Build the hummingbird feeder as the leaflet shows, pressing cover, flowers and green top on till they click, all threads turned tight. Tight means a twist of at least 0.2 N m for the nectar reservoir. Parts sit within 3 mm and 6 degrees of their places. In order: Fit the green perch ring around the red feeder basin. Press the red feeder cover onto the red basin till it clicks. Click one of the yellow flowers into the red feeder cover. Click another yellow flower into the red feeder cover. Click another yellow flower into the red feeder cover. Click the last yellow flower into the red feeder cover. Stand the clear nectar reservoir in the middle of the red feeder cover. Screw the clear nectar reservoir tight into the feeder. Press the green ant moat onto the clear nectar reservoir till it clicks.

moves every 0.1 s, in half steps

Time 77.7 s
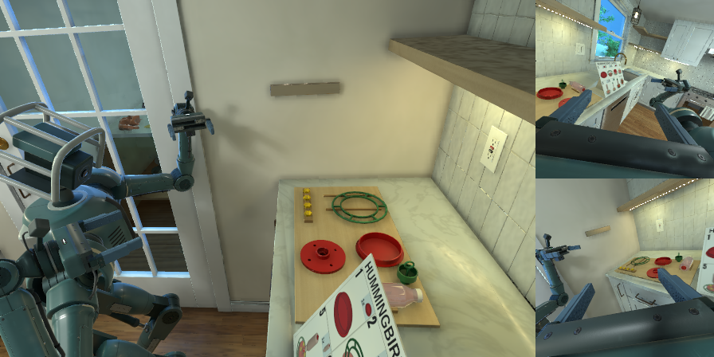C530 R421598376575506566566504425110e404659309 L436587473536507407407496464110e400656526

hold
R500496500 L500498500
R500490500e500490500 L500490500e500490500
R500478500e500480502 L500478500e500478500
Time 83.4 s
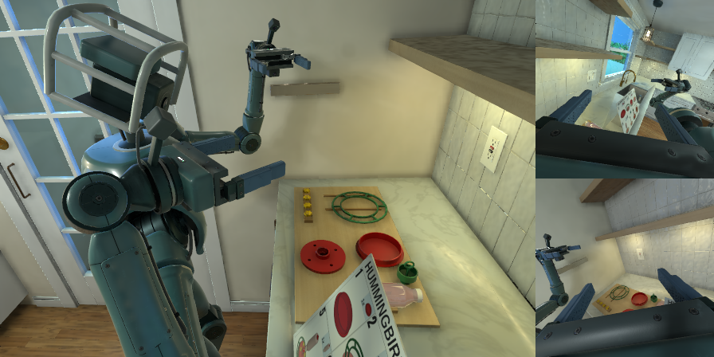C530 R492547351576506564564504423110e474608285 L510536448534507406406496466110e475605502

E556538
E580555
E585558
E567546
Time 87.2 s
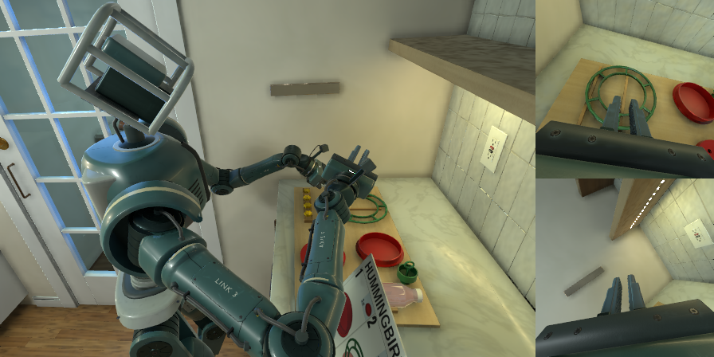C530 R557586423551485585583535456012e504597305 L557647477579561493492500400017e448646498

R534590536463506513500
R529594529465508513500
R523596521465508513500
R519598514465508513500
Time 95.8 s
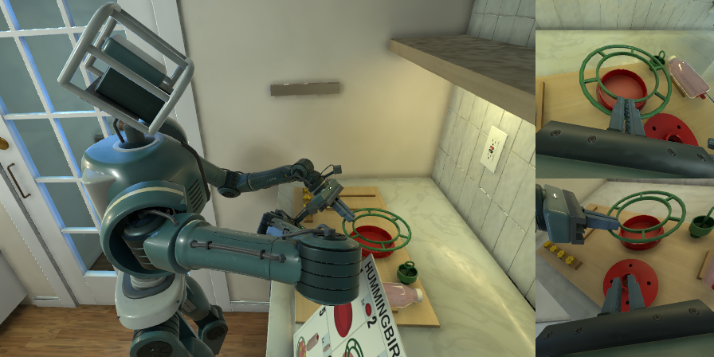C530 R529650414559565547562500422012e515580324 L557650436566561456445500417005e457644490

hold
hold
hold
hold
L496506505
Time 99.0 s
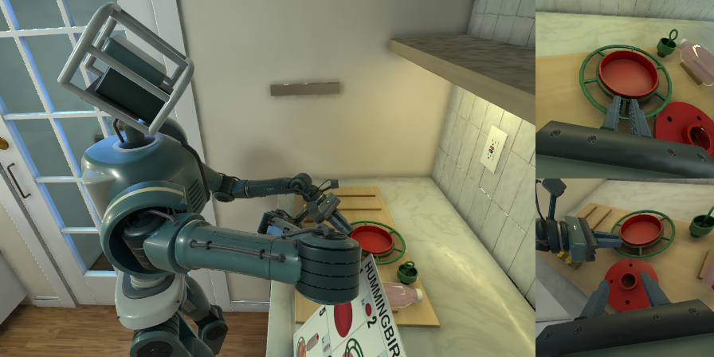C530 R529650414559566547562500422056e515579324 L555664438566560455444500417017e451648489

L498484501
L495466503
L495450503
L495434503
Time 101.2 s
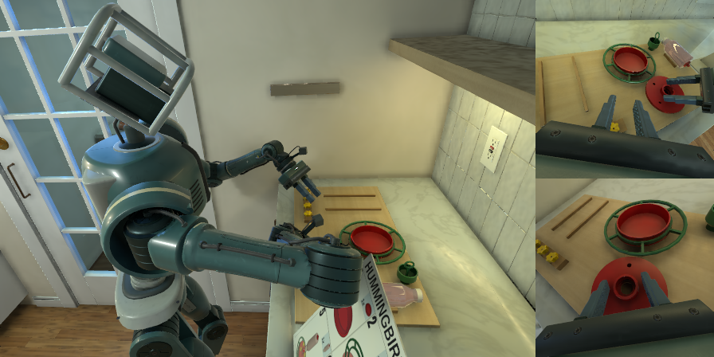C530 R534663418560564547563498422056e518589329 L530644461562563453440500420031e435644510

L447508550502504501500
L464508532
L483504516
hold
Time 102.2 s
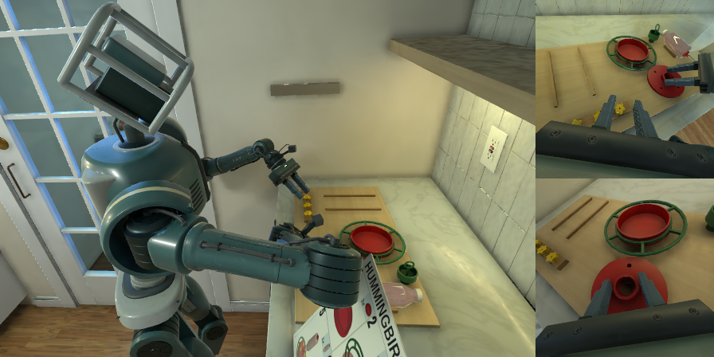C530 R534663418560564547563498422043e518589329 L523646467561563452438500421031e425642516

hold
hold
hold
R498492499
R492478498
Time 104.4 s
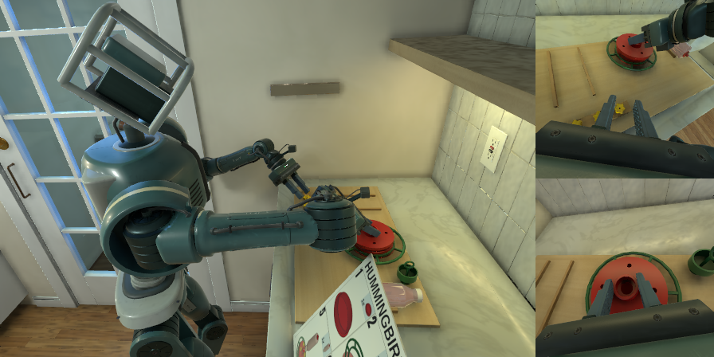C530 R573653428575564514520498402040e522585353 L523646467561563452438500421031e425642516

R493508496504502485500
R493510496504500485500
R501506498503500490500
R508504502
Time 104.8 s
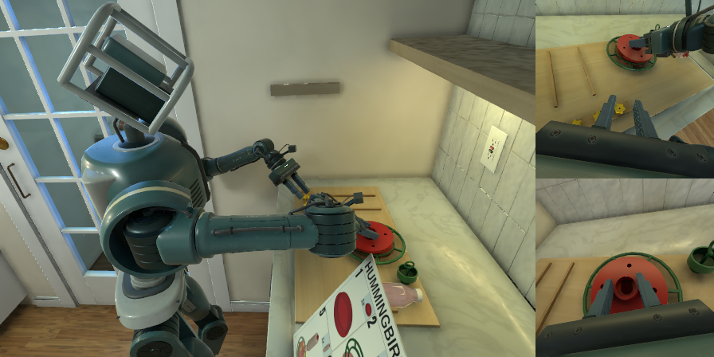C530 R572654427581557515519499402040e522588353 L523646467561563452438500421031e425642516

R514502504501500498500
R515500504
R516500502
R510502503499500504500
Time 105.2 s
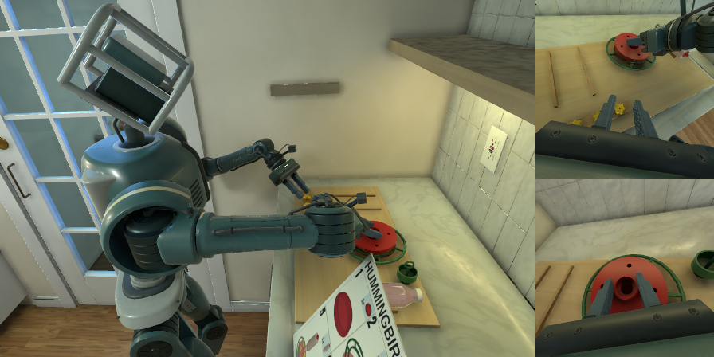C530 R575655428582556515519499402040e522588354 L523646467561563452438500421031e425642516

R506506502498500508500
R504508501497500512500
R504512501496500514500
R502520501497500512500
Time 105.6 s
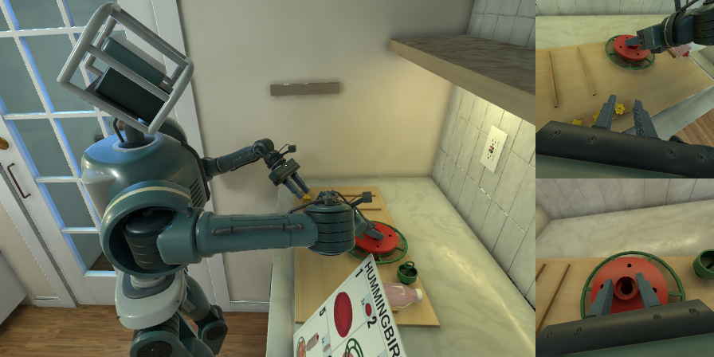C530 R576656428577563514519499402040e522588355 L523646467561563452438500421031e425642516

R502526501498500508500
R500536500500498506500
R500548500499498510500
R501558498499500512500 L504504501499500502500
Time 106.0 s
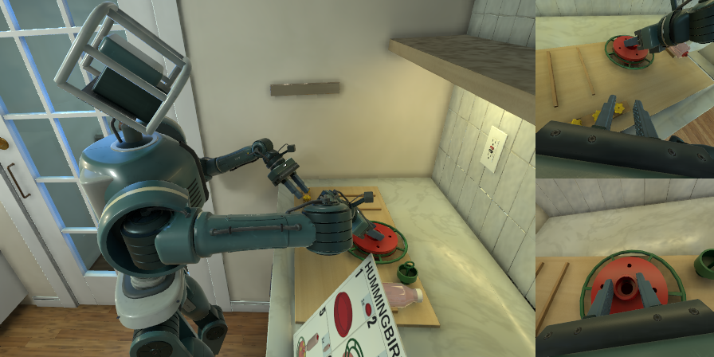C530 R576657428576564514519499402040e522588355 L522645467561563453438501421031e425642516

R502566499498500514500 L506504502
R501566498
R501558498
R497538497498498506500
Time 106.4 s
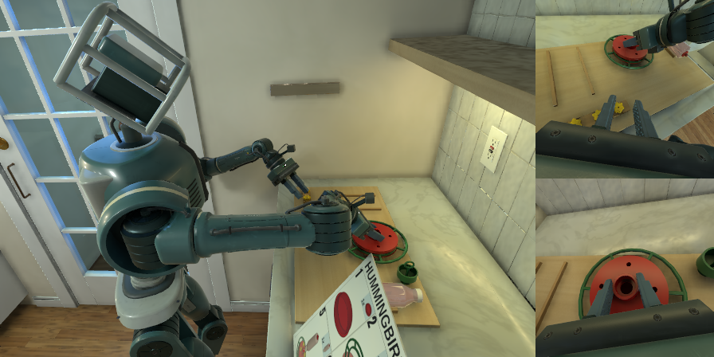C530 R577658429575565514519499402040e522589356 L522645467561563452438500421031e425642516

R497518497499498502500
R497504497500498500500e501490496
R497492497
R498488499501500498500
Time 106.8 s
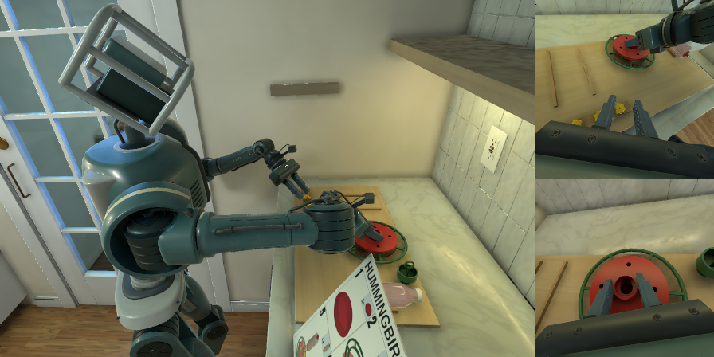C530 R576658428575565514520499402040e522587355 L523646467561563452438500421031e425642516

hold
R500496500
hold
R500498500
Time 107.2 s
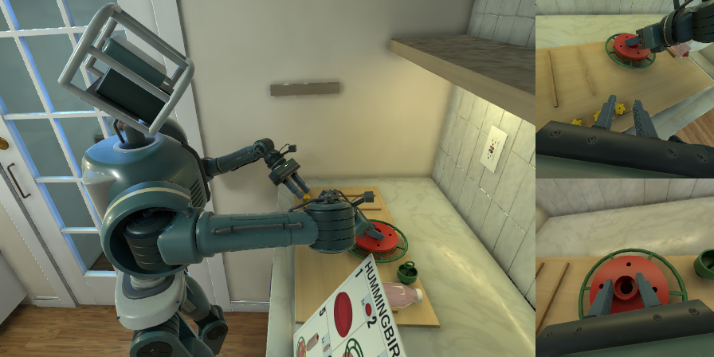C530 R576656428576564514519499402040e522587355 L523646467561563452438500421031e425642516

hold
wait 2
R500508500
R500514500
R498512499
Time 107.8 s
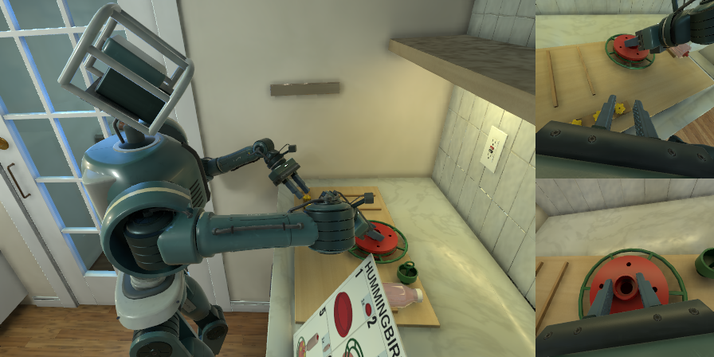C530 R577658428576564514519499402040e522588355 L523646467561564452438500421031e425642516

hold
hold
R500504500500500500516
hold
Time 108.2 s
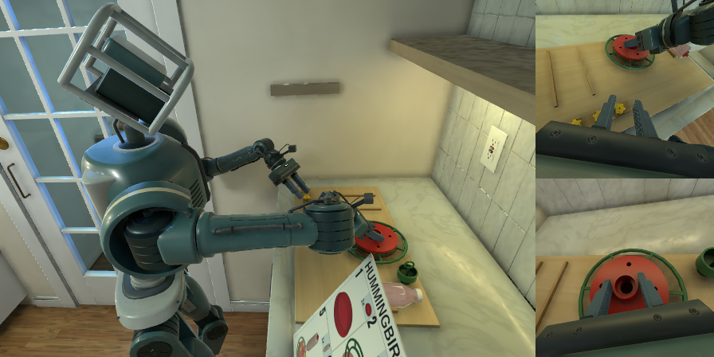C530 R577658428576564514519499402050e522588355 L523646467561563452438500421031e425642516

hold
hold
R496496499 L505512497
R490482497 L515530492
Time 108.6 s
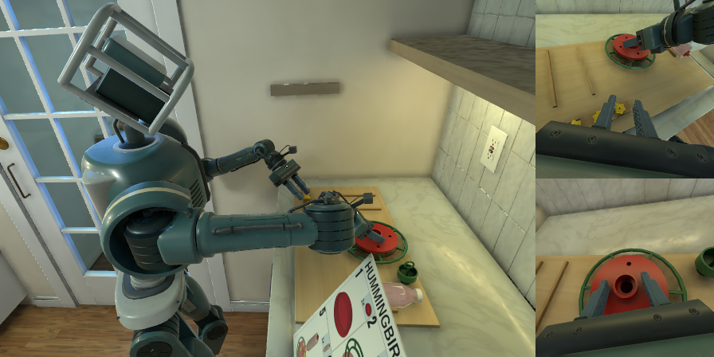C530 R576658428576564514519499402056e522588355 L523647467561564452438500421031e425643516

R488460491 L520552487
R484438481499502502500 L520572489
R481436457499506502500 L512570493
R470458428499512502500 L505548497
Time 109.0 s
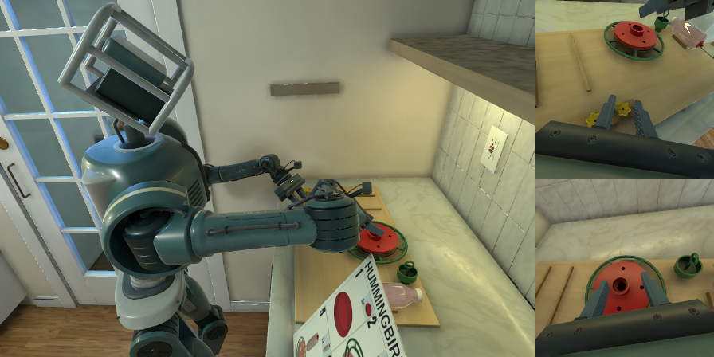C530 R572645421576564512516499401056e521580348 L527661465561563452438500421031e425646512

R464478405499514502500 L501524498
R464486399499514502500
R464490397499516502500e478484421
R464490397499516502500e473484424
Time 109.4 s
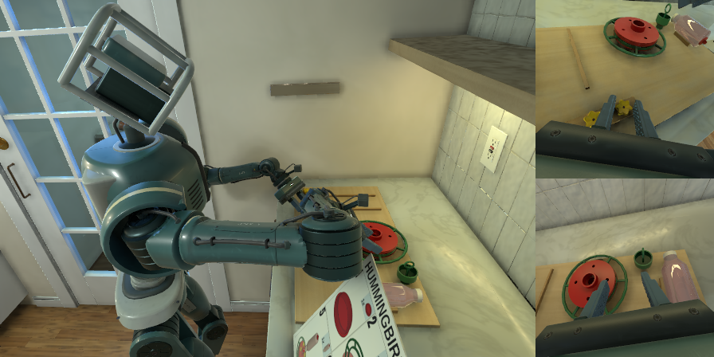C530 R563642399576565503505499400056e517576331 L527663465561563452438500421031e424647511

R464490399499516502500
R464490399501516502500
R467492410499514502500
R474494435499510502500
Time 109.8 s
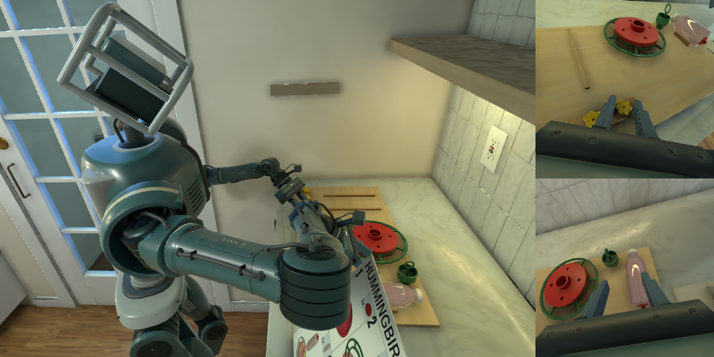C530 R556640379575566496495500400056e509576313 L527663465561563452438500421031e424647511

R486496461499508502500
hold
hold
hold
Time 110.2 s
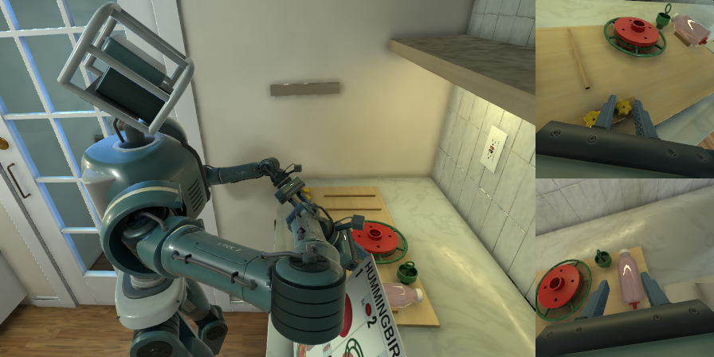C530 R555639376574567494492500400056e507576309 L527663465561564452438500421031e424647511

hold
hold
R500500500500500500516 L502500501500500500482
hold
hold
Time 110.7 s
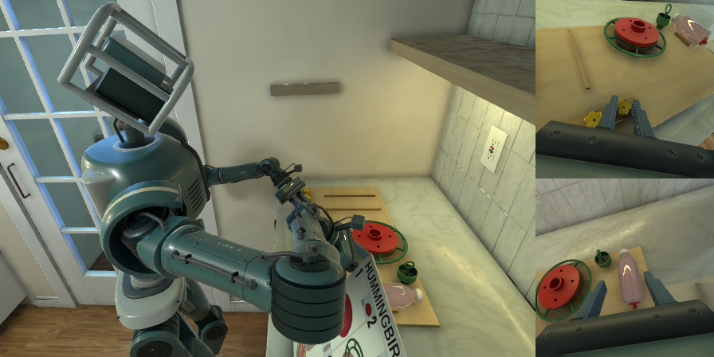C530 R555639376574567494492500400070e507576309 L528663465561564452438500421024e424647511

hold
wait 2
L498496499
L498486499e502502499
L510470494e520500495
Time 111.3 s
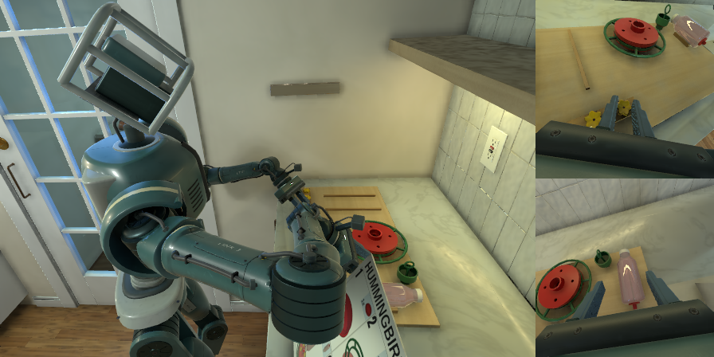C530 R555639376574567494492500400072e507576309 L527662465561564452438500421024e424647511

L528452483
L548454470
L568470455
L579482447
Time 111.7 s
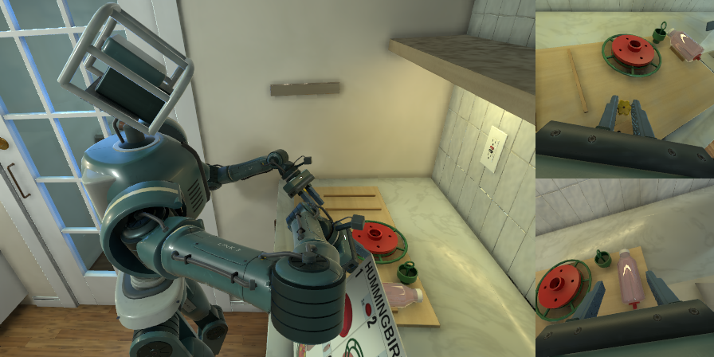C530 R554639376574567494492500400072e507576309 L537653458561564452438500421024e438646507

L581486446
L581486446500498500500
L581486448
L581486446
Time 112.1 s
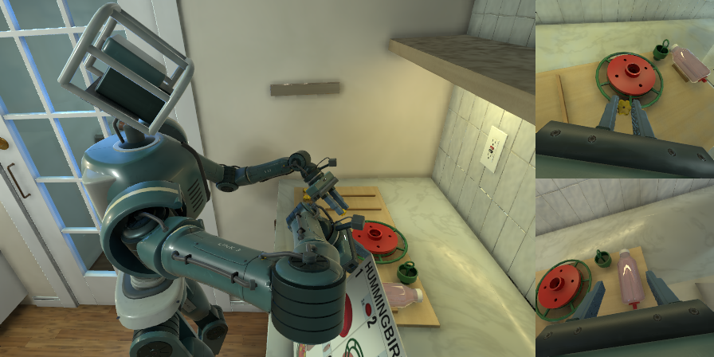C530 R555639376574567494492500400072e507576309 L555650446561564453439500421024e456641496

L581486446
L581488446
L581488446498498499500e563456430
L581492448
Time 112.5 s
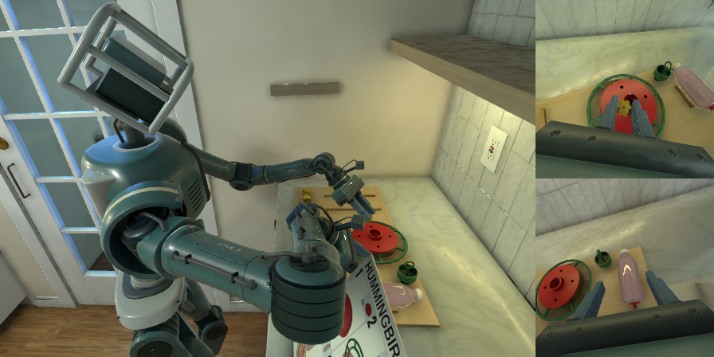C530 R555639376574567494492500400072e507576309 L573647434561564453439499421024e471632482

L581502448
L563518459
L530534481
L507534498
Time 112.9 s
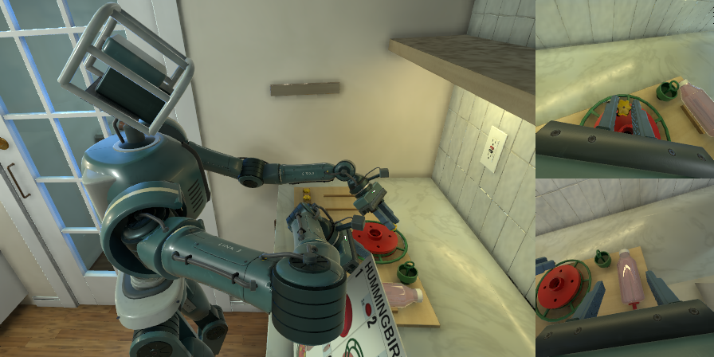C530 R555639376574567494492500400072e507576309 L586650426561564453439500421024e479622470

L499518502500498500500
L500504500
hold
hold
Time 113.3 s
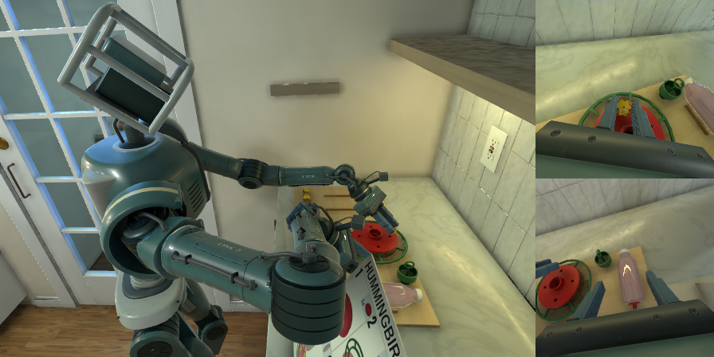C530 R555639376574567494492500400072e507576309 L586653426561564453440500420024e479622469

hold
hold
L499504502
L499508504
L500510506
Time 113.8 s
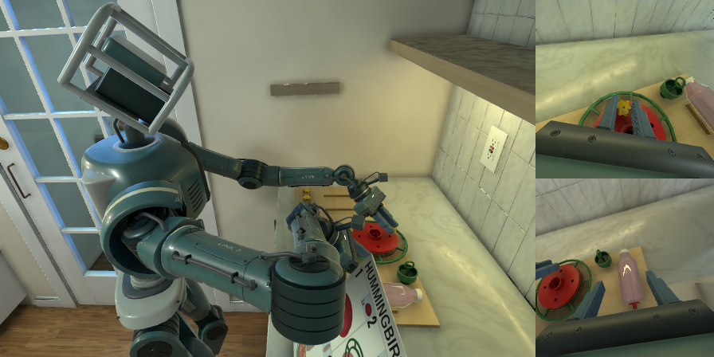C530 R555639376574567494492500400072e507576309 L586654426561564453440500420024e479623469

L500510506
L499510502
L500512500
L500514500
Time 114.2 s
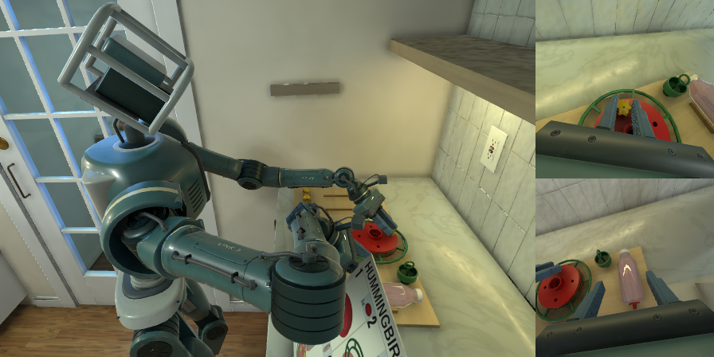C530 R555639376574567494492500400072e507576309 L586656427561564453440500420024e479623469

L500514500
L500520500
L500524500501500502500
L498532499503500505500
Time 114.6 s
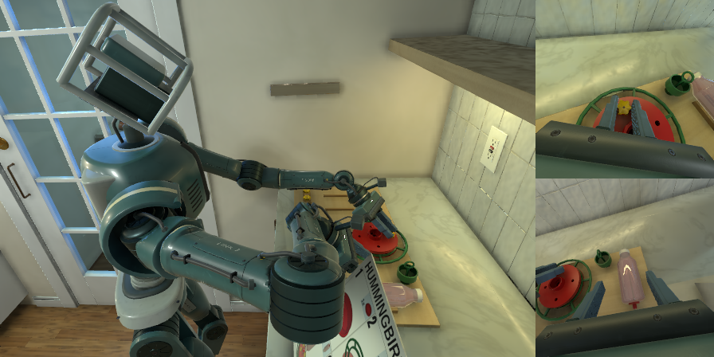C530 R554639376574567494492500400072e507576309 L586658427562563453440500420024e479623468

L500542500504500507500
L500544500
L498542501
L498530501503500505500
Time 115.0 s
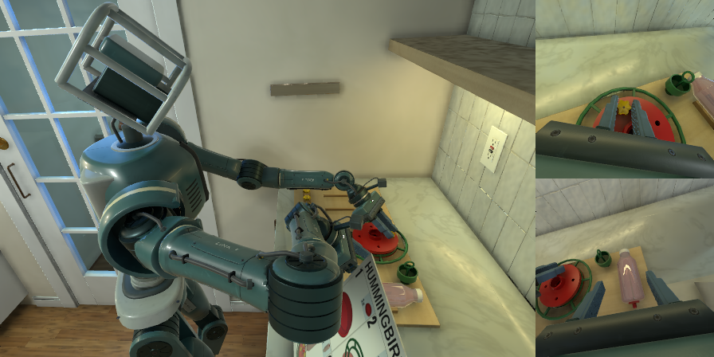C530 R554639376574567494492500400072e507576309 L586658427562563453440500420024e479622468

L498516501501500504500
L498506501499500502500
L498496501
L498492501
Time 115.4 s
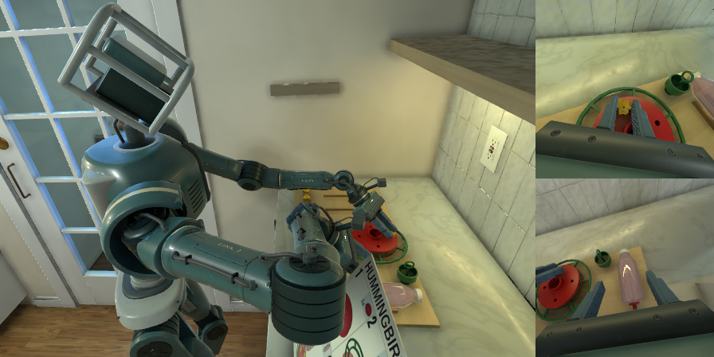C530 R555639376574567494492500400072e507576309 L585658427561564453440500420024e478624469

L500490500
hold
hold
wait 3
L500504500
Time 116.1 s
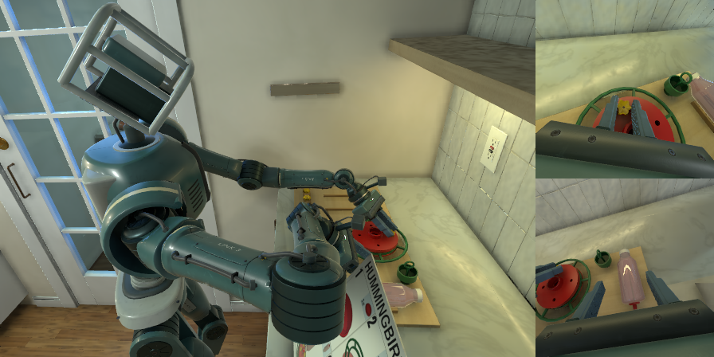C530 R555639376574567494492500400072e507576309 L586657427561564453440500420024e479623469

L500510500
hold
hold
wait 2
L498502499
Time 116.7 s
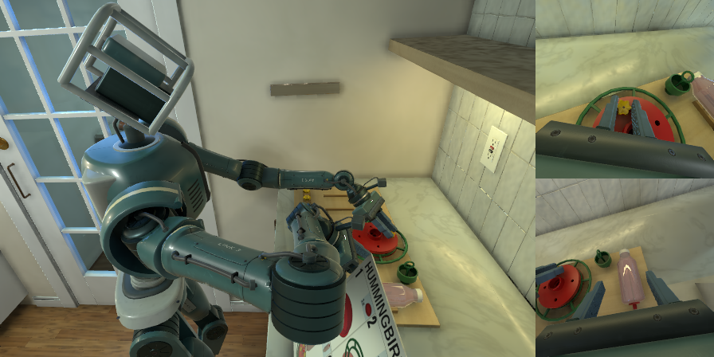C530 R555639376574567494492500400072e507576309 L586658427562564453440500420024e479624469

hold
L498502501
hold
hold
L500502500500500500510
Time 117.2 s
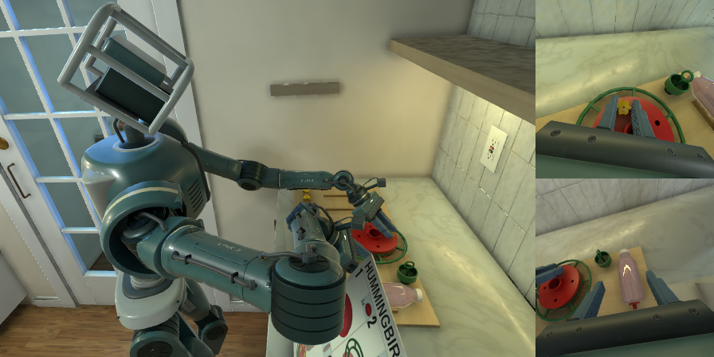C530 R555639376574567494492500400072e507576309 L585658427562563453439500420024e478624469

L500502500500500500507
hold
hold
L500496500
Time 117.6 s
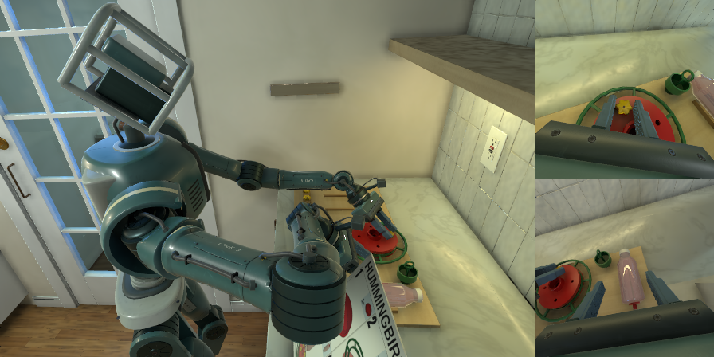C530 R555639376574567494492500400072e507576309 L585658427561563453439500420031e478624469

L498484501
L492470508500498500500
L472466527500496500500e478530535
L448470546500494500500
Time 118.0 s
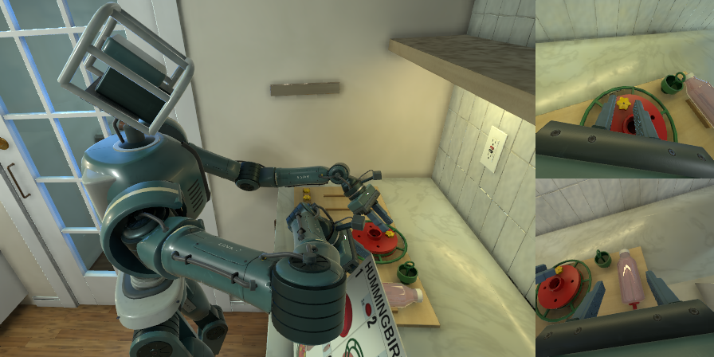C530 R555639376574567494492500400072e507576309 L581652431563564455441500419031e476627474

L431484562500492500500
L423500568500492500500
L420508571500490500500
L420506571500490500500
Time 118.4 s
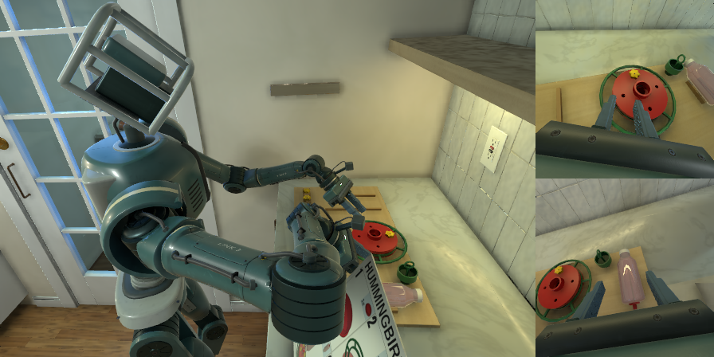C530 R555639376574567494492500400072e507576309 L564652446566563460447500415031e462639489

L420506571498490501500e423536555
L418508573499490502500e419532552
L418508573500492500500
L420508573500492500500
